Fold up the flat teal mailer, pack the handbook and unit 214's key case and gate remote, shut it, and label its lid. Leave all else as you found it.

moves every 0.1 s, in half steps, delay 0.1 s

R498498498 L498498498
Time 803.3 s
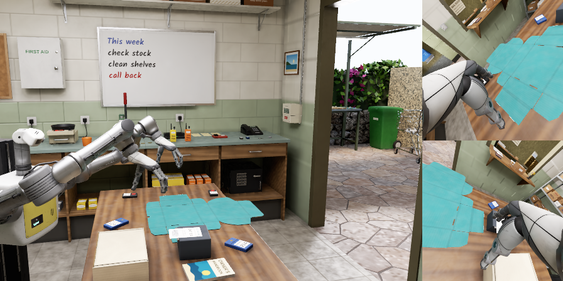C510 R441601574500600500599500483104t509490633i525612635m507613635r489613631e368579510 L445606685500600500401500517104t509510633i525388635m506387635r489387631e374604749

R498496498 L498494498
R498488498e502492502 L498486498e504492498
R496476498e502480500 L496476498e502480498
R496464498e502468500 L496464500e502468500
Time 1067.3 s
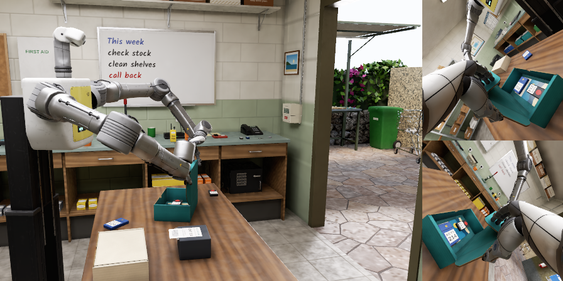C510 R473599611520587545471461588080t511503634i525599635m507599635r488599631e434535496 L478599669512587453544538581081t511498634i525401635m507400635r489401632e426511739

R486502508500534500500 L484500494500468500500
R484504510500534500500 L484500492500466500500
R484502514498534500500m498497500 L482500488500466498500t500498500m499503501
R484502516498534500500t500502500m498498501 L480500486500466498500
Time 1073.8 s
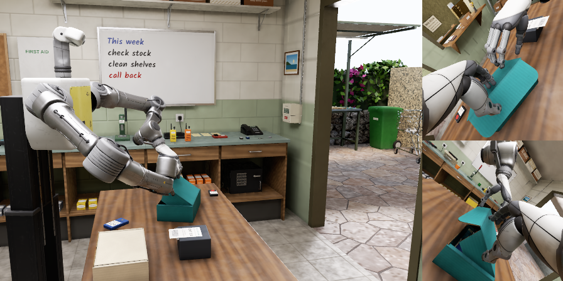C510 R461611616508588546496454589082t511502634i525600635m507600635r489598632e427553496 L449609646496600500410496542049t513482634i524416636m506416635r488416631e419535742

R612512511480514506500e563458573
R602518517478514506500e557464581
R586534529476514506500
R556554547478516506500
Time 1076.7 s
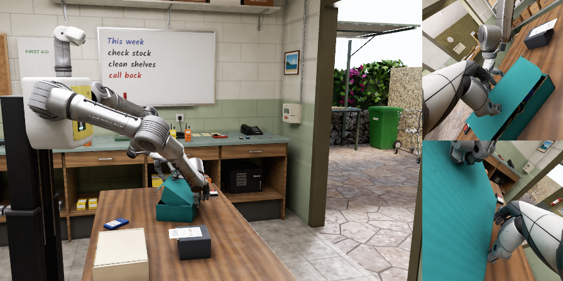C510 R487639638502600508523491597082t511502634i525600635m507600635r489601632e449543545 L451612646530595497414528543049t513482634i525417635m506416635r488416631e409550744

L500522496496500466500
L502524496496500466500
R498498498 L502526498496500470500
L504532498498500488500
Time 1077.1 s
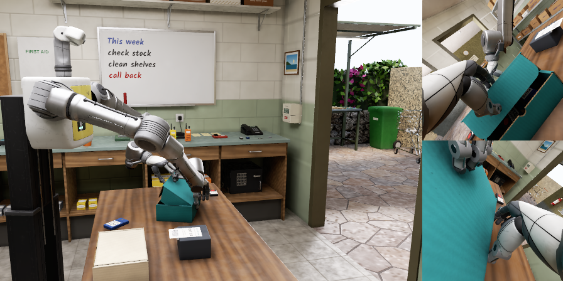C510 R487639638502600508523491597083t511501634i525600635m507600635r489601632e449543545 L452616646551586496423548542050t513482634i525417635m506416635r488416631e403559743

L506536498502500510500e512502492
L508528496504500526500e528482494
L508518496504500534500e534470498
Rt500501500 L502510498504500538500e534462500
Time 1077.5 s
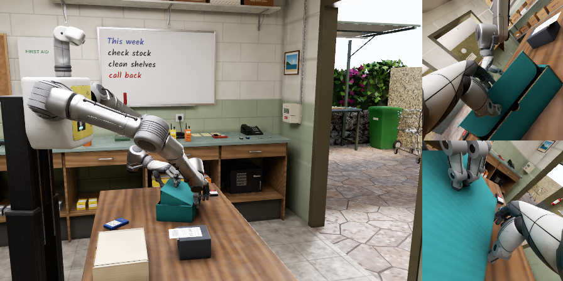C510 R487639638502600508523491597083t511501634i525600635m507600635r489601632e449544545 L453622645543590496419541542053t513485634i525415635m506416635r488416631e404561741

L496510500504502540500t501492500i500503500m500501500r500503500e536458498
L488510500506502540500t501489499i500505500m500502500r500505500
Rt500500501 L478514500506500540500t501490499
L472520500506500540500t501492499
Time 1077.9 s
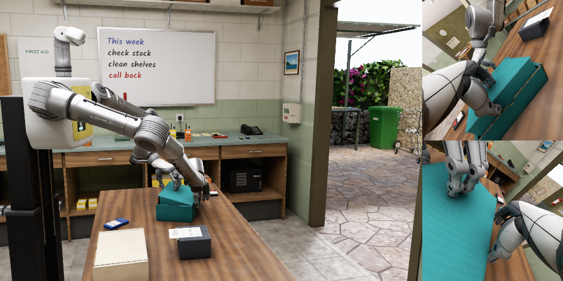C510 R487639638502600508523491597082t511502634i525600635m507600635r489601632e449544545 L451625646517599498411516543051t513481634i525413635m506416635r488420631e410554741

L474524500504500536500t500494499i500507499m500502499r500498500
L482522500504500524500t499505501i500501500m500499500r500495500
Rt500501500 L492518500
L496512498m501498501
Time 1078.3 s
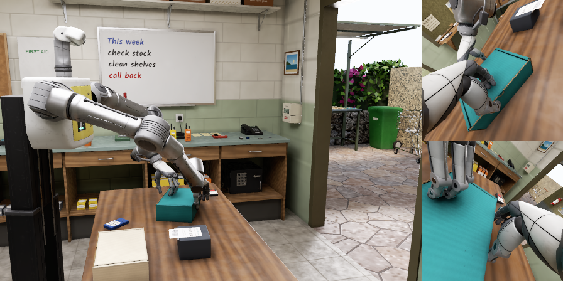C510 R487639638502600508523491597083t510501635i525600635m507600635r489601632e449543544 L446630646496600501410496543044t514478634i525418635m506418635r488417631e414549740

Rt500501499 Li501498501e506500496
Li501497501m501497501
hold
hold
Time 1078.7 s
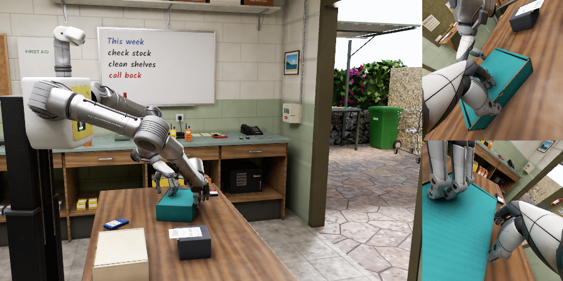C510 R487639638502600508523491597081t511503634i525600635m507600635r489601632e449544545 L446630646497600500410497543048t513482634i525418635m507418635r488416631e415549740

Li501496501
R500494498t500502500i500497500m500498500r500499500 L498504498t500497500i500500501m500500501r500502500
R510470496t501506500i500493500m500495500r500495500 L498488498t501494500i500504501m500504501r500505500
R518440494t501509500i500490500m500491500r500492500 L498470498500504502500i500505500
R514412486504498498500t502511500i500490500m500490500r500490500 L496452500500516500500t501495500i500507500m500505500r500505500
R500406476508494500500t502511500i500490500m500489500r500490500 L496448506500528500500t501495500i500505500m500506500r500505500
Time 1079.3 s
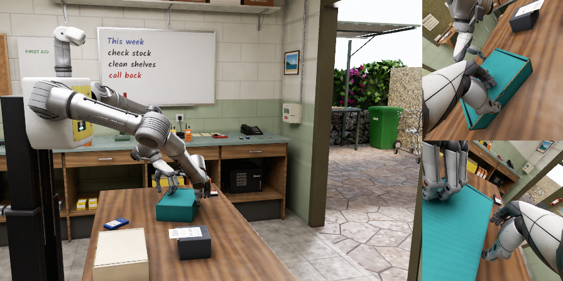C510 R489633638502600508523491597070t512508634i525594635m507595635r489596632e451538544 L446627646496600501410496544040t514477634i525421636m507421636r488420631e415548740

R490432458508494500500t502511500i500489500m500489500r500489500 L504462520502534500500t500493499i500505499m500503499r500505500e502424524
R487466444506496500500t502510500i500489500m500489500r500489500 L518476534500536500500t500499500i500502500m500501500r500501500
R485488438506496500500t501509500i500490500m500489500r500489500 L528488544500536500500t500498499i500502499m500501499r500501500
R485492436506494500500i500496500m500495500r500495500 L531492548500536502500t500501500i500499500m500501500
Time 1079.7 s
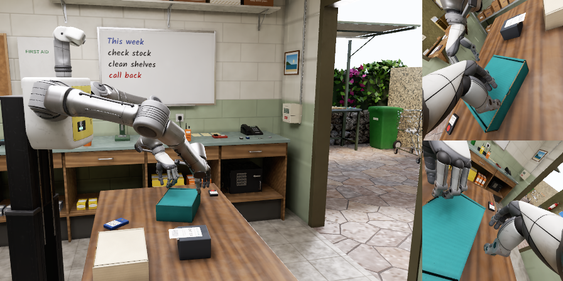C510 R488619630503599513520487597043t514521634i525580635m507581635r489583632e451530532 L447620650497600502422496563029t515471634i525427635m507425635r488425631e415534746

R481490416506494500500t500501500i500497500m500496500r500495500 L533494550500536502500
R477488394508494500500t500502500i500498500 L533494550500536500500
R475488384510492500500t500504499i499496499m500497499 L530492546500536500500
R475488380510492500500t500499500i500499500m500499500 L530492546500536500500
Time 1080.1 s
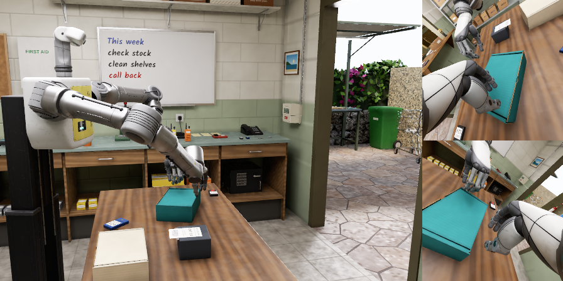C510 R485617614503598518516482597032t515526634i525574635m507574635r489575632e445532514 L454619661497600503442496581030t515472634i525426635m507426635r488425631e413520749

R475490382508492500500t499500500 L532492546500534500500
R475490382508492500500t500510498i500495499m500497499 L533494550502534500500
R477490384508492502500t500499500i500501500m500501500 L531494550502536502500
R477488382510492502500t500502500i500499500m500499500 L533492550502536500500e559428431
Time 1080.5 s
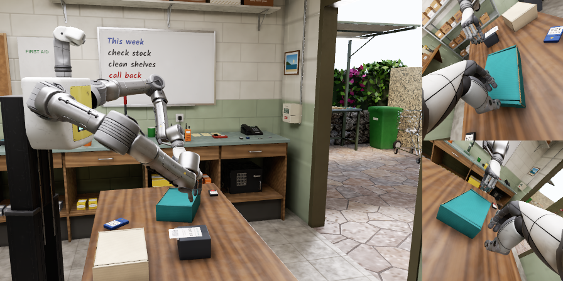C510 R481615590502597524511476596027t515529633i525572635m507573635r489574632e431535493 L460617671498600503464496593030t515472634i525426635m507426635r488425631e419504744

R475488384510494500500t499495502i500503501m500502501 L535492548502534500500e541466452
R475490384508494500500 L526494546502532502500e528492470
R475488386508492500500 L512498532502522504500e518506484
R477488386508492500500 Le512506490
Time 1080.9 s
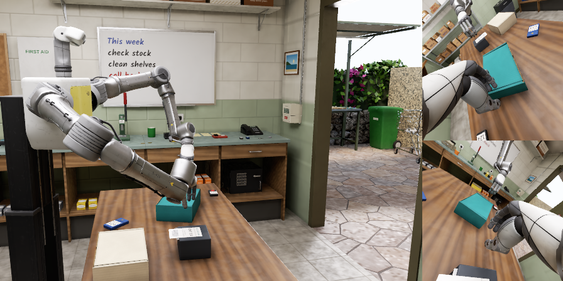C510 R476612566501595531506469595029t515528634i525573635m507573635r489574632e417535478 L468616681499600504489496599030t515472634i525426635m507426635r488425631e427494735

R475490386508492500500
R477490388508494500500
R479492406508494502500
R483494426506494502500
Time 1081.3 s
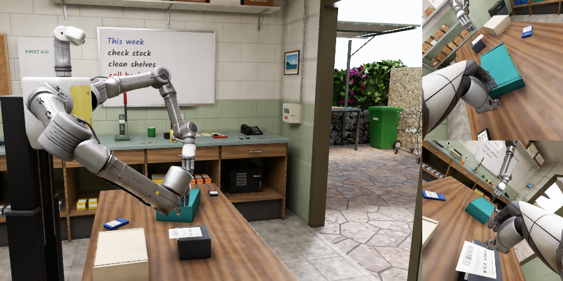C510 R472610542500593537501463593030t515527635i525573635m507574635r489574632e405533470 L468616683498600504492495600030t515472634i525426635m507426635r488425631e428495734

R487494438504496500500
R487500442504496500500
R489528448506494500500
R490554456508494500500
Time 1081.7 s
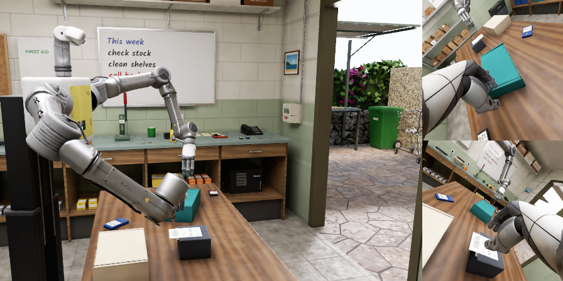C510 R469609528499591541497459591030t515527635i525573635m507574635r489574632e401533467 L468616683498600504492495600030t515472634i525426635m507426635r488425631e428495734

R492544474
R496518490500498500500
hold
R498496504
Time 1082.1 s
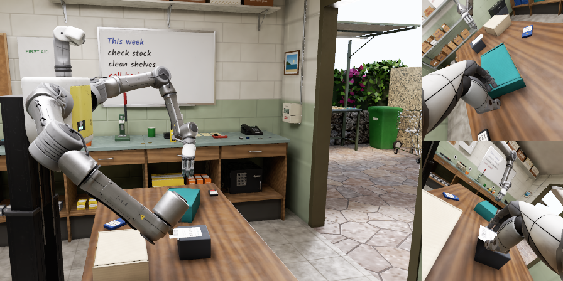C510 R468617521497590544495456589030t515527635i525573635m507574635r489574632e402539469 L468616682498600505492495600030t515472634i525426635m507426635r488425631e428495734

hold
hold
hold
R500498502
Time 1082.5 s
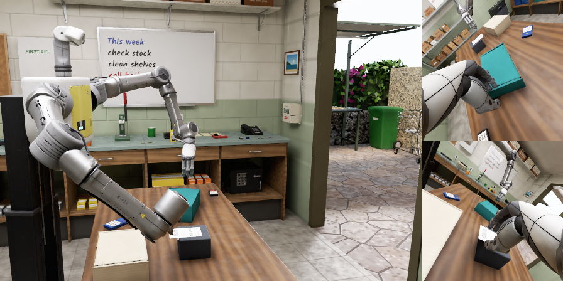C510 R468617522497590544494456590030t515527635i525573635m507574635r489574632e402539469 L468616683498600504492495600030t515472634i525426635m507426635r488425631e428495734

hold
hold
hold
R498520502516500502500
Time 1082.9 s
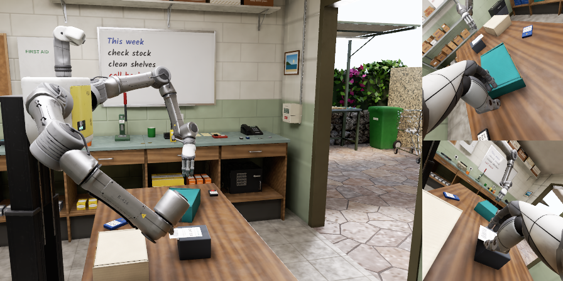C510 R468617522497590544495456590030t515527635i525573635m507574635r489574632e402539469 L468616683498600504492495600030t515472634i525426635m507426635r488425631e428495734

R498544502530500502500
R498558504536500502500
R498556506536500502500
R496550520536500502500
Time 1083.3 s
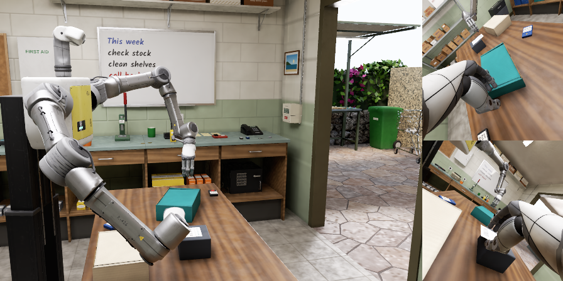C510 R468625523496579561495439579030t515527635i525573635m507574635r489574632e404551475 L468616683498600505492495600030t515472634i525426635m507426635r488425631e428495734

R494542536534500502500
R494524544524500500500
R492512546512500500500
R494502544
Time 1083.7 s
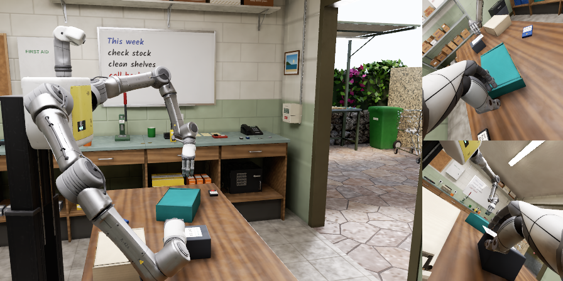C510 R468632530495565576496424565030t515527635i525573635m507574635r489574632e408568488 L468616683498600504492495600030t515472634i525426635m507426635r488425631e428495734

R494498538 L498498500
R496496524
hold
hold
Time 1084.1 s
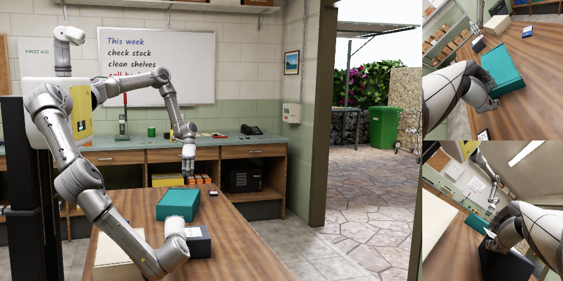C510 R467632537495564577496423564030t515527635i525573635m507574636r489574632e407568487 L468616683498600504492495600030t515472634i525426635m507426635r488425631e428495734

hold
hold
hold
R496498500
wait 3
Rt501506500i500497500m500496500r500496500
Rt501507500i500495500m500495500r500494500
Rt501507500m500494500r500494500
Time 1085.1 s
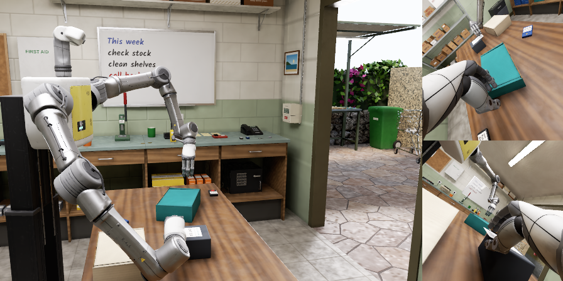C510 R467632536495564577496423564028t515529635i525573635m507573636r489573632e407568487 L468616683498600504492495600030t515472634i525426635m507426635r488425631e428495734

Rt501506500i500495500m500494500r500494500
Rt501505500i500495500m500494500r500494500
Rt501505500i500495500m500494500r500494500
Rt501505500i500495500m500494500r500494500
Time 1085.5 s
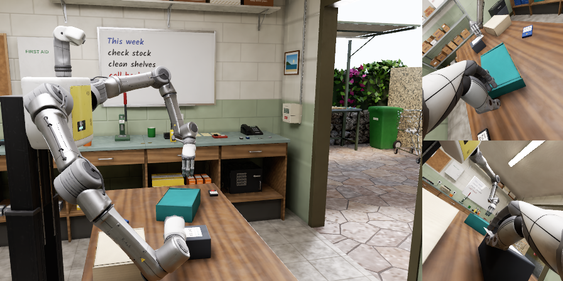C510 R467632536495564577496423564013t516537635i525566635m507565636r489565632e407568487 L468616683498600504492495600030t515472634i525426635m507426635r488425631e428495734

Rt501505500i500495500m500494500r500494500
Rt501505500i500495500m500499500r500494500
R496500500t501505500i500495500
Rt500501500i500495500m500500499r500499499
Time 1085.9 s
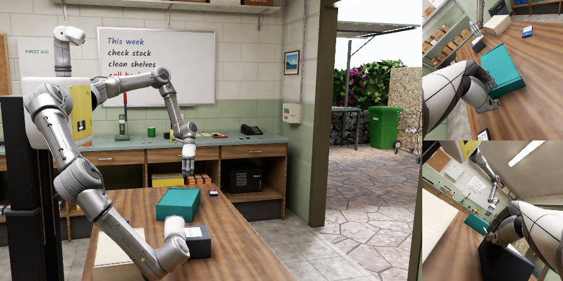C510 R467632536495564577496423564002t517542635i525560636m507561637r489558632e407568487 L468616683498600504492495600030t515472634i525426635m507426635r488425631e428495734

Rt501505498i499498499m500495499r500497498
Rt501510496i499496497m500494498r500496498
Rt501514495i499494497
R500490502t501514495
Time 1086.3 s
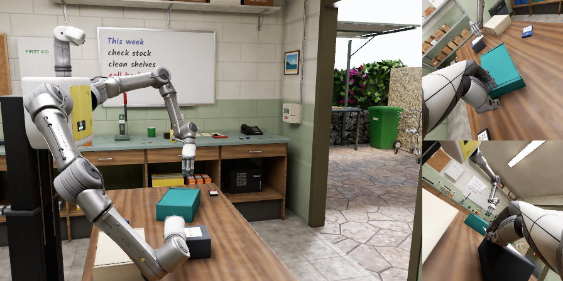C510 R467632536495564577496423564000t517543635i524558635m507560636r489558632e407568487 L468616683498600504492495600030t515472634i525426635m507426635r488425631e428495734

R504470502t501513495i499496499m499494498
R508452502t501513495
R512444502t501513495
R512434502500502500500t501513495
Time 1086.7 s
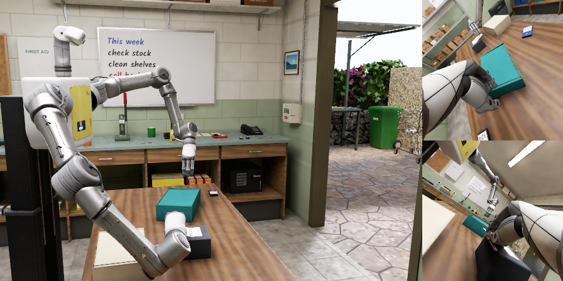C510 R468627537495564576496423564000t517544634i524557635m506558636r489557632e406565484 L468616683498600504492495600030t515472634i525426635m507426635r488425631e428495734

R512420502500504500500t501512496i499494498m500498499
R506414516500506500500t500512496i499493497
R500418540500506500500t500512496
R491438570498508500500t500512496r500499500e488466474
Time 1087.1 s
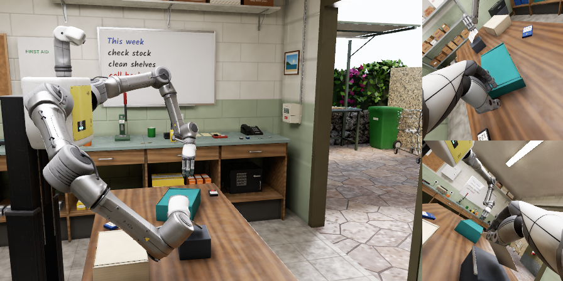C510 R471612538497565576498424565000t518545634i525558635m506557635r489556631e404555477 L468616683498600504492495600030t515472634i525426635m507426635r488425631e428495734

R483466594498508500500t500512496e490484486
R479486608500508500500t500512496i499494498e492504498
R477492610500508500500t500512496r500498499
R477494610500508498500t500512495
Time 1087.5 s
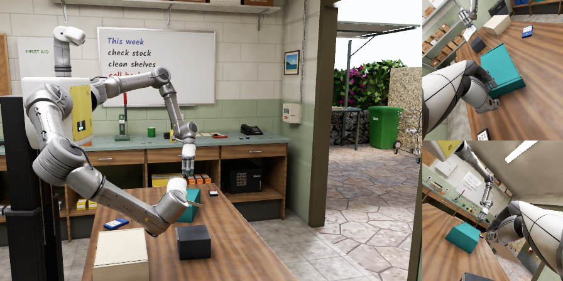C510 R469604555500566575501425566000t518545634i525558635m506557635r489556631e401551472 L468616683498600504492495600030t515472634i525426635m507426635r488425631e428495734

R477494608500508498500t500511495i499493497m500497498
R475494610500508500500t500511495r500499500
R477492608498508500500t500512496
R477494608498506500500t500512496m500498499
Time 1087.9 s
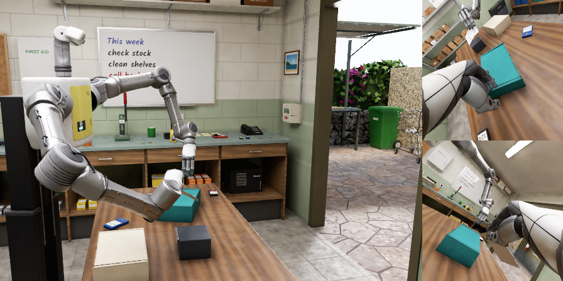C510 R464602578505567574505426567000t518545634i525557635m506557635r489556631e401556475 L468616683498600504492495600030t515472634i525426635m507426635r488425631e428495734

R477494608500506498500t499512496r500498499
R477494610500508498500t499512496
R477494610498508500500t499512496
R475494608498508500500t499512496r500499500
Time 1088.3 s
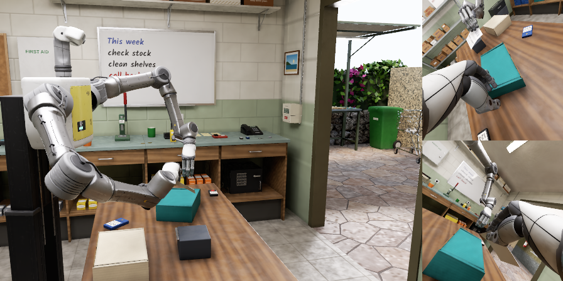C510 R460601600508568573508426567000t518545634i525558635m507557635r489555631e404564482 L468616683498600504492495600030t515472634i525426635m507426635r488425631e428495734

R475494608498508500500t499512496
R477494610498508500500t499512496
R477492612498508498500t499512496r500498499
R479512598500506498500t499512496
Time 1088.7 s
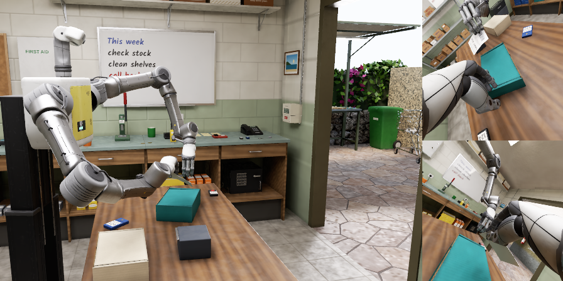C510 R455600623512569571512428568000t518545634i525558635m507557635r489556632e409573494 L468616683498600504492495600030t515472634i525426635m507426635r488425631e428495734

R483546568500504500500t499512496
R488556538t499512496
R494532514t499512496
Rt499512496
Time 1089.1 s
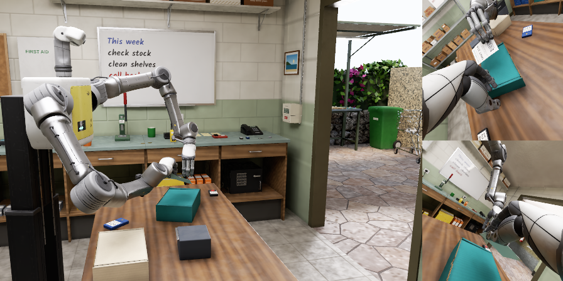C510 R452607638514570570514428568000t518545634i525558635m507557635r489555631e409584506 L468616683498600504492496600030t515472634i525426635m507426635r488425631e428495734

Rt498512495
Rt498512495
Rt498511495
Rt498512496
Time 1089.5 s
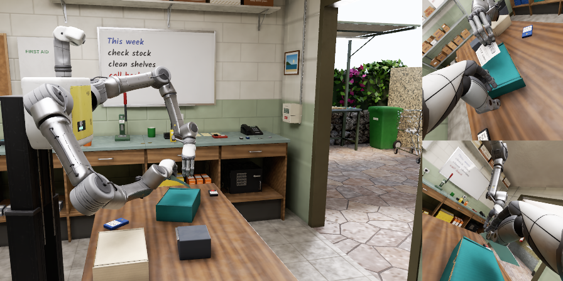C510 R452608638514570570514428568000t518545634i525558635m507557635r489555631e409585507 L468616683498600504492495600030t515472634i525426635m507426635r488425631e428495734

Rt498512496
Rt498512496
Rt498512495
Rt498512495
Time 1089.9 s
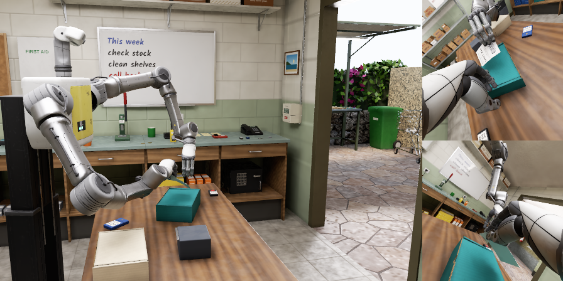C510 R452608639514570570514428568000t518545634i525558635m507557635r489555631e409585507 L468616683498600504492495600030t515472634i525426635m507426635r488425631e428495734

Rt498512495
Rt498512496
Rt498512496
R496502498t498509497i499495498m500498499r500499500
R496520498500502498500t499503499i500498500m500499500
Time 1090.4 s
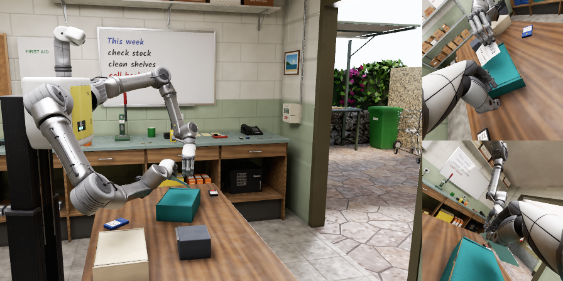C510 R452608639514570570514428568000t518545634i525558635m507557635r489555631e409585507 L468616683498600504492495600030t515472634i525426635m507426635r488425631e428495734

R496542498t500499500i500501500m500501500r500501500 L498498492
R494552500500502500500 L500502458500504498500e516518488
R496552498500502500500t500499500i500501500m500502500r500502500 L501504420500508498500e526530480
R498542498i500502500 L503506400500508500500e536536468
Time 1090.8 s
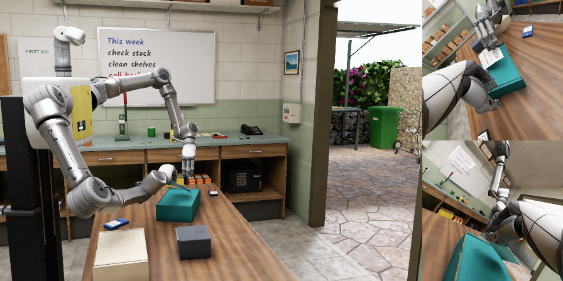C510 R452615639515569570515428568000t517544634i525559635m507558635r489556631e404589509 L468616680498600504493496600030t515472634i525426635m507426635r488425631e429496733

R498530496t500497500i500503500m500503500r500503500 L505506396498508500500
R498522498t499493500i500505500m500505500r500507500 L505506396498508500500
R498520498t499492499m500505500r500508500 L503508400498508500500
R498520498t499492499 L501528418500506498500
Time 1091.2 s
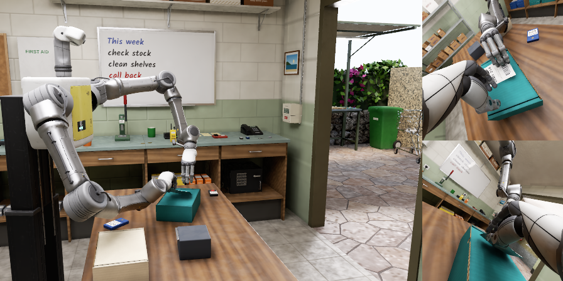C510 R452623639516569570515428568004t517541634i525562635m507561635r489560631e401592512 L470618659498600504499496600030t515472634i525426635m507426635r488425631e437501725

R498520498 L499548442500504498500
R496512500 L500544468
Rt500499501 L498530490498502500500
Rt500500501 L496520500
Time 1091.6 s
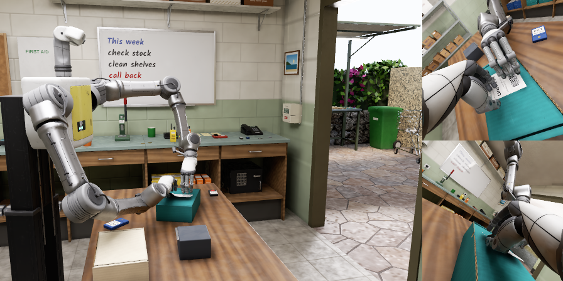C510 R452627638516569570515428568015t516533633i525564635m507564635r489566631e399594513 L471626646498600504503496600030t515472634i525426635m507426635r488425631e444509716

R498498500t500501501 L498518502
Rt500502500 L498518500
L498520500
Rt501504500 L498520502
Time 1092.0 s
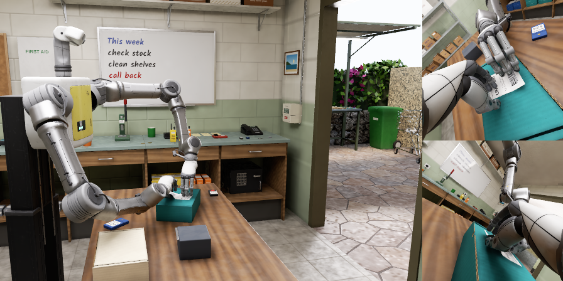C510 R452627639516570570515428568016t516533635i525564635m507564635r489566631e400594513 L471629646498600503503497600028t515472634i525428635m507427634r488425631e444513716

Lm500497502
Rt501505499 Li500495502m500496503
Rt501505499
R496498502t501503499i500502500m500502500r500501500 Li501494502m500495503
